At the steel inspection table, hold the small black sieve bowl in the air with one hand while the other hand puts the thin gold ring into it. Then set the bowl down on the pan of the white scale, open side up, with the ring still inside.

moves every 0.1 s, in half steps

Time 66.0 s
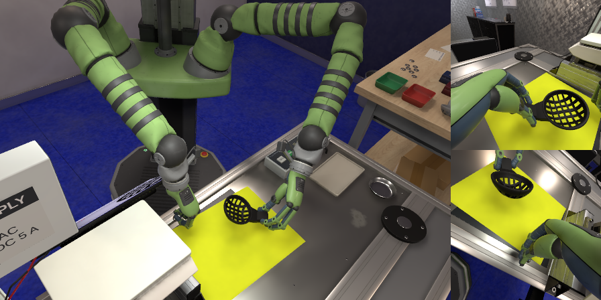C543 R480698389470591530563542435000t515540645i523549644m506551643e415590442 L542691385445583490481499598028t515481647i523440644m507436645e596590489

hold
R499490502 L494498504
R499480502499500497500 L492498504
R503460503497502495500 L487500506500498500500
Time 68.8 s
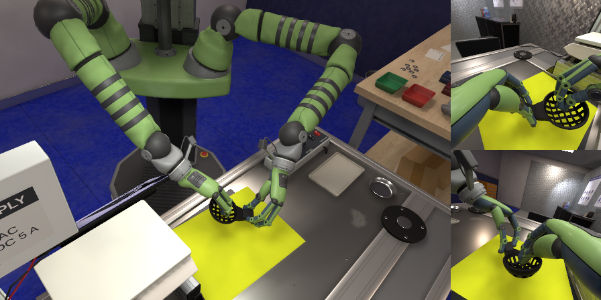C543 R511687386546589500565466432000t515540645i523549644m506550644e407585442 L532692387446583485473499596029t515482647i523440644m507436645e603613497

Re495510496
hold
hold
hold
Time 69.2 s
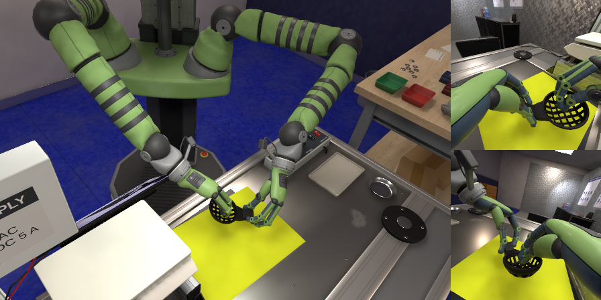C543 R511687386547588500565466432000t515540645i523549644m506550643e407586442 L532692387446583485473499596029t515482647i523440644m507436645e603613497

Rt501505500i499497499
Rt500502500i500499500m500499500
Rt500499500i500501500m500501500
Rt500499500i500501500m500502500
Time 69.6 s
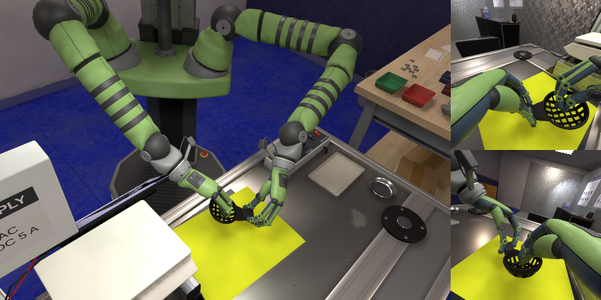C543 R511687386547588500565466432000t515539645i523550644m506551644e407586442 L532692387446583485473499596029t515482647i523440644m507436645e603613497

Rt500498501i500502500m500502500
Rt500498501i500503500m500503500
Rt500493501i500505500m500506500
Rt500486501i500510500m500511500
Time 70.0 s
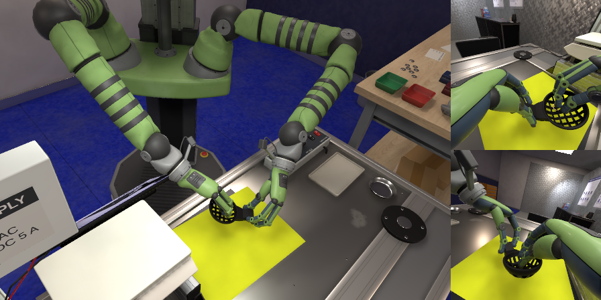C543 R511687386547588500565466432006t514534646i523554644m506556644e407586442 L532692387446583485473499596029t515482647i523440644m507436645e603613497

Rt500487500i500507500m500508500
Ri500503500m500503500
R499496502m500498500
Rt500498500m500497500
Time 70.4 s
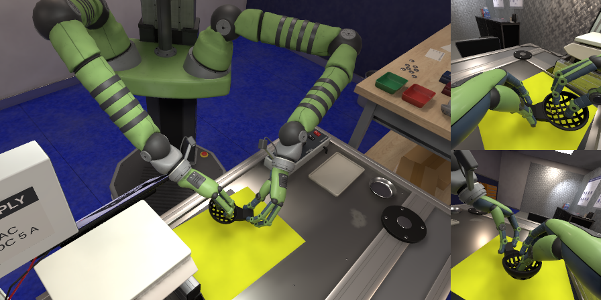C543 R512687386547588500565466432021t515524646i523559644m506561644e407586442 L532692387446583485473500596029t515482647i523440644m507436645e603613497

R499496502
R499496502
hold
R499496502
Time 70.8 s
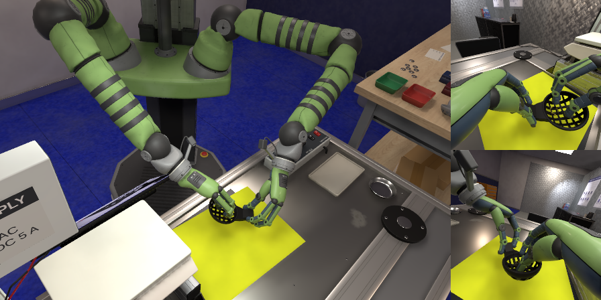C543 R512687386547588500565466432021t514523647i523559644m506559644e407586442 L532692387446583485473500596029t515482647i523440644m507436645e603613497

R499496502
R500494500
hold
R497492501
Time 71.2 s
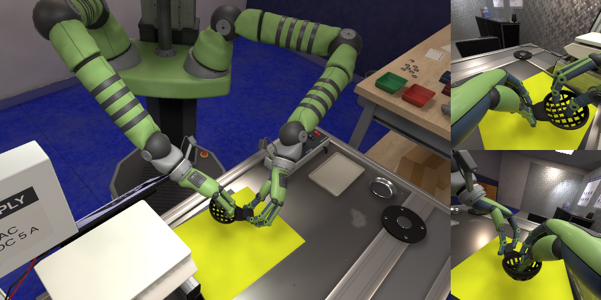C543 R512686386547588500565466432021t514523647i523559644m506559644e407586442 L532692387446583485473500596029t515482647i523440644m507436645e603613497

R495488503 Li499507497m499506497
R493478502
R491468503
R489462503
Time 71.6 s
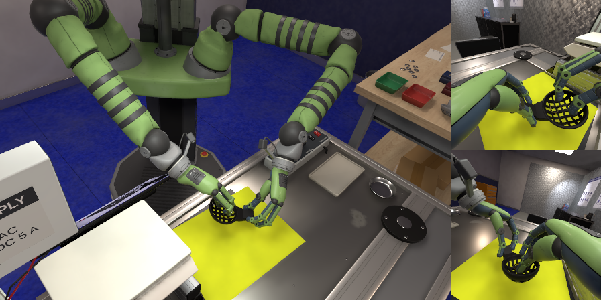C543 R511682386547588500565466432021t514523647i523559644m506559644e405584442 L532692387446583485473499596029t515482647i523439644m506436645e603613497

R489458503
R489460503
R491462501
R491472501
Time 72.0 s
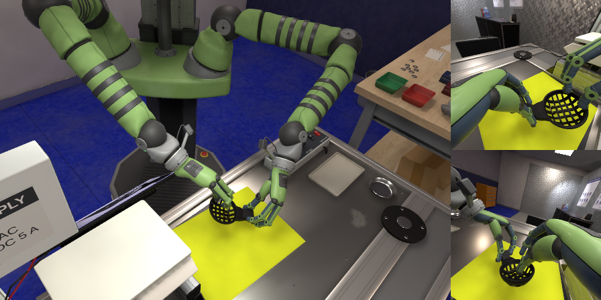C543 R509676386547588500565466432021t514523647i523559644m506559644e402579443 L532692387446583485473499596029t515482647i523439644m506436645e603613497

R493478502
hold
R499494504
hold
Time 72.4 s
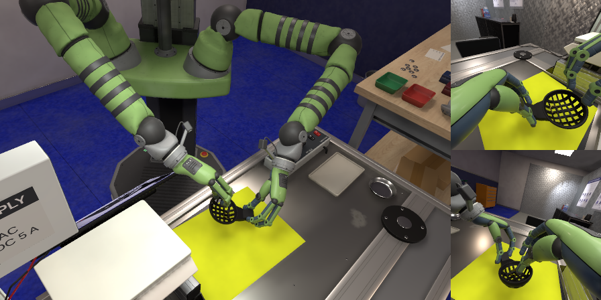C543 R509674386547588500565466432021t514523647i523559644m506559644e401578444 L532692387446583485473499596029t515482647i523439644m506436645e603613497

hold
hold
R491494509
R479490518503504499500
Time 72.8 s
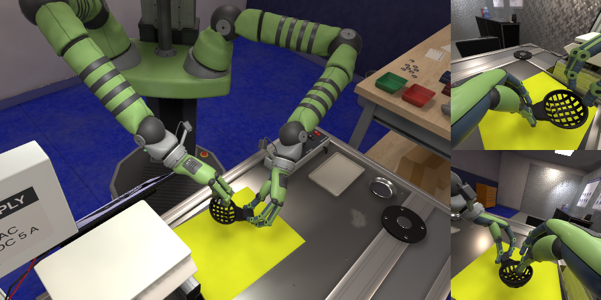C543 R508674386547588500565466432021t514523647i523559644m506559644e401578444 L532692387446583485473499596029t515482647i523439644m506436645e603613497

R460482533504508495500
R441474546506512494500
R420468556507516492500
R406462560509518491500e461418548 L497496501
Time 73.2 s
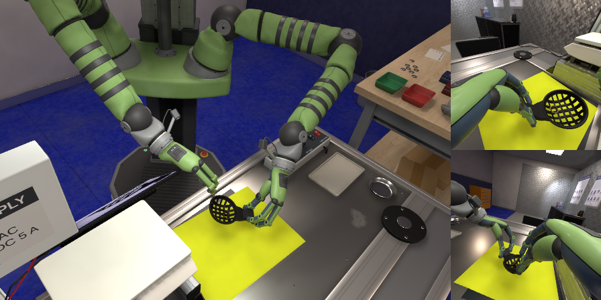C543 R498670394551586500558466426021t514523647i523559644m506559644e398567449 L532692387446583485473499596029t515482647i523439644m506436645e603613497

R399456557509520491500e448422550 L497488501
R394450551509520491500e435430550 L496476499t499489501
R392446540509520491500e422438550 L491456495
R391442529509520491500 L486438491
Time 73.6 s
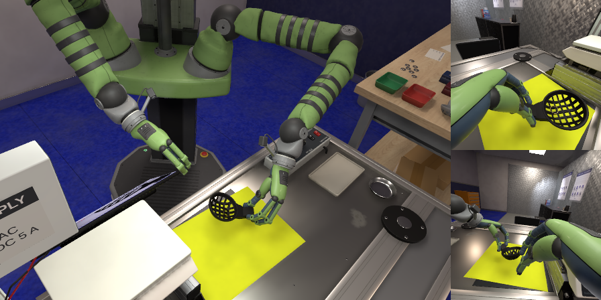C543 R480661402556583497545467417021t514523647i523559644m506559644e387553458 L531687386446583485473500596029t514482647i523440644m506436645e603610496

R392438515509520491500 L481420487
R394434501509520491500 L474410483
R400432484510520489500 L468406477
R403430470510520489500 L459408472
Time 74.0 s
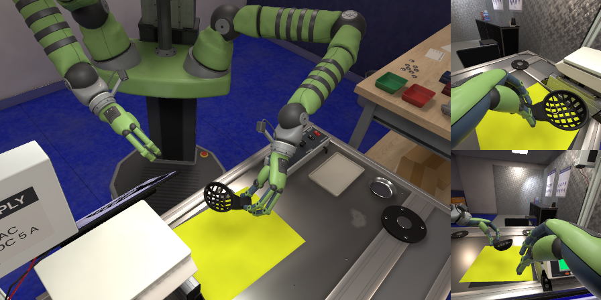C543 R462649401561579495532469411021t514523647i523559644m506559644e372545469 L527672383446583485473500596029t514482647i523440644m506436645e600598494

R410430455509520491500 L454414466
R415430446509518491500 L449418462
R428436443509518491500 L442424458
R439446444507516492500 L437432454t502489501
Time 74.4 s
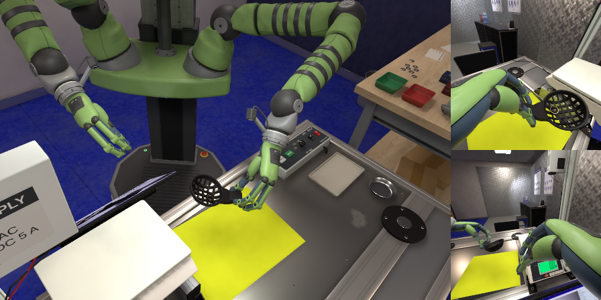C543 R449638393564577492522473406021t514523647i523559644m506559644e359543476 L519660377446583485473499596029t514482647i523440644m506436645e594589487

R458458456504512493500 L432440450
R472472470503508497500 L430448449
R485484487 L427454446
L426462444
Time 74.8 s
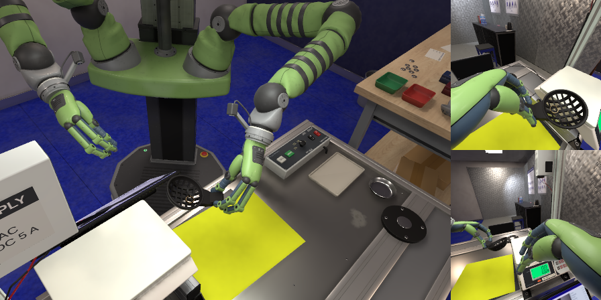C543 R443633386565575491515475404021t514523647i523559644m506559644e355544478 L505650366446583486473499596028t515481648i523440644m506437644e587586477

L422470443
R499498502 L421478440
L419484439e439522429
L421494440
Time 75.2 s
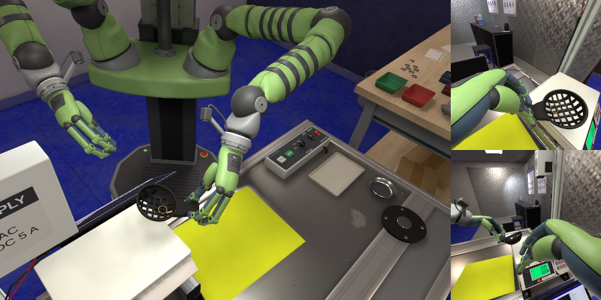C543 R443633386565575491515475404021t514523647i523559644m506559644e355544478 L491646355446583486473499596028t515481648i523440644m506437644e576587464

L421504440
L423512441t500489500
L425522441
L432530446
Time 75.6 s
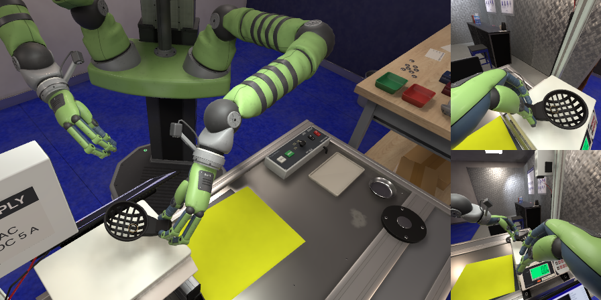C543 R443633386565575491515475404021t514523647i523559644m506559644e355544478 L478649344446583486473499596029t515482647i523440644m506437644e564592453

L444534454e442544453
L457534465
L473528479
L485520489
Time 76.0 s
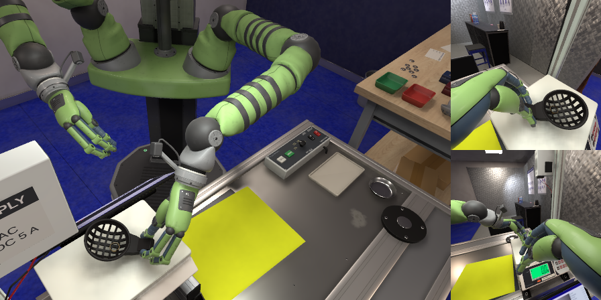C543 R443633386565575491515475404021t514523647i523559644m506559644e355544478 L470655338446583486473499596029t515482647i523440644m506437644e555599446

L494514498
L497510501
hold
L501502503
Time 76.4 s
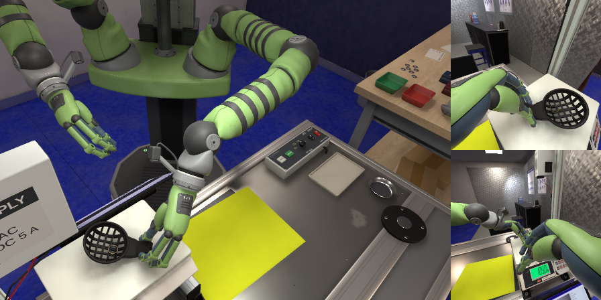C543 R443633386565575491515475404021t514523647i523559644m506559644e354544478 L470657337446583485473500596029t515482647i523440644m506437644e554600445

hold
hold
hold
L499502502
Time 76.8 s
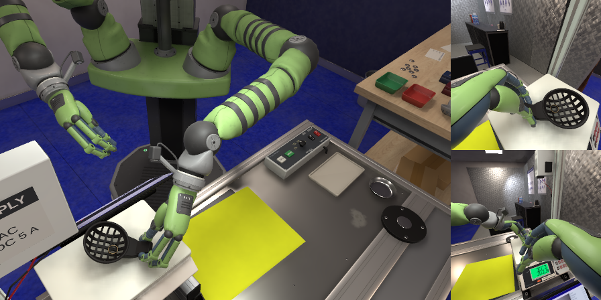C543 R443633386565575491515475404021t514523647i523559644m506559644e354545478 L470657337446583485473500596029t515482647i523440644m506437644e554600445

R503500503
hold
hold
hold
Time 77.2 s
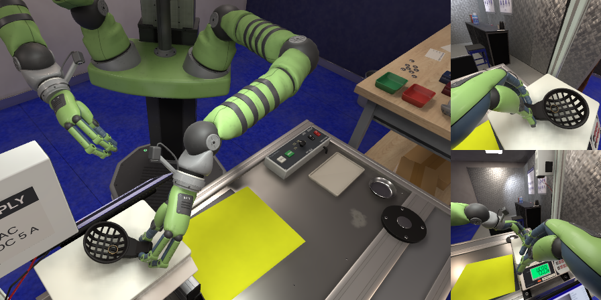C543 R443633386565575491515475404021t514523647i523559644m506559644e355544478 L470657337446583485473500596029t515482647i523440644m506437644e554600445

L499498502500500500500
hold
hold
hold
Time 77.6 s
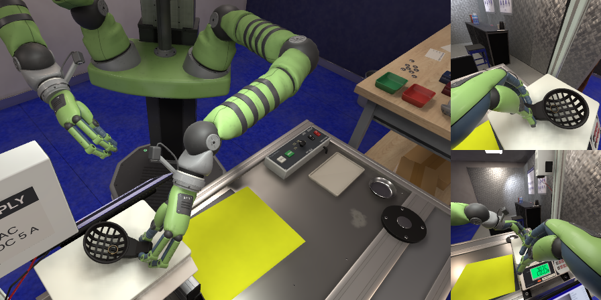C543 R443633386565575491515475404021t514523647i523559644m506559644e355544478 L470657337446583485473500596029t515482647i523440644m506437644e554600445

hold
hold
hold
hold
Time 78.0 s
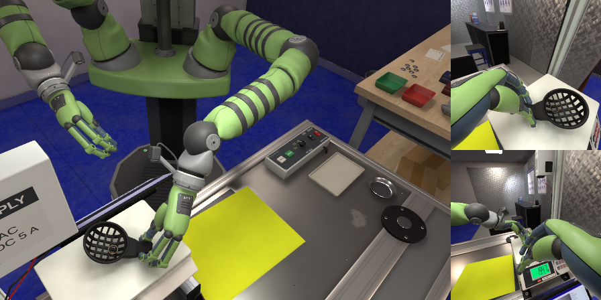C543 R443633386565575491515475404021t514523647i523559644m506559644e355544478 L470657337446583485473500596029t515482647i523440644m506437644e554600445

Lt500489500i500506499m500505499
Lt500495500i500503499m500502499
Lt500501500i499500500m500500499
Li499499499m500499499
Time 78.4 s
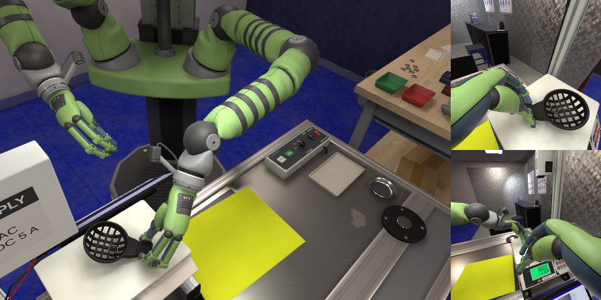C543 R443633386565575491515475404021t514523647i523559644m506559644e355544478 L470657337446583485473500596031t514484647i523439644m506436644e554600445

Lt500501500i500498500m500499500
Lt500501500i500498500m500498500
Lt500503500i500497500m500497500
Lt501511499i500488500m500489500
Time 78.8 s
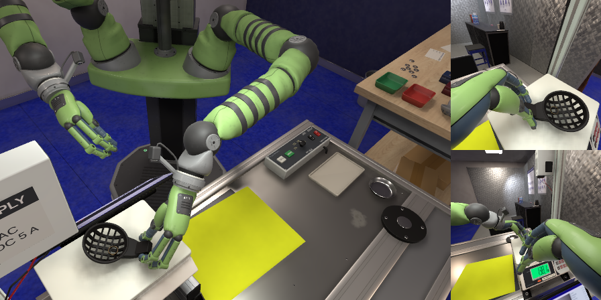C543 R443633386565575491515475404021t514523647i523559644m506559644e355544478 L470657337446583485473500596037t514486647i522436644m506433644e554600445

Lt501514498i500487500m500488500
Lt500509499m500490500
Lt500501500m500494500
L501492503t500498500i501499500
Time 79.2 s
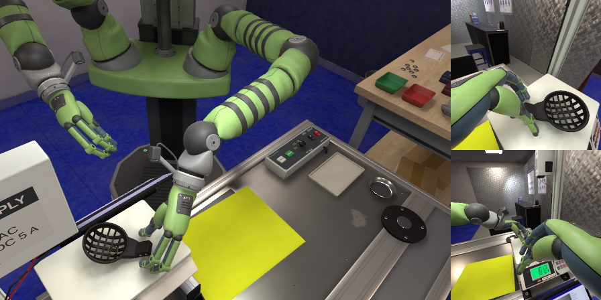C543 R443633386565575491515475404021t514523647i523559644m506559644e355544478 L470657337446583485473500596059t515496646i522424644m506421644e554600445

L503486503
L507468504m500501500
L511450506m500503500
L515428507500502500500
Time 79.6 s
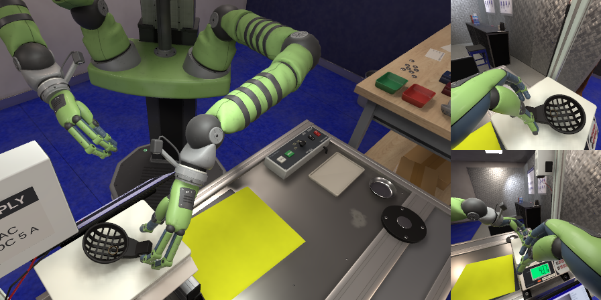C543 R443633386565575491515475404021t514523647i523559644m506559644e355544478 L471651338446583485473500596057t515495646i523424644m506422644e555597446

L521416507e508464513
L525408508e510466514
L527408509e511466516
L526412511e510468516
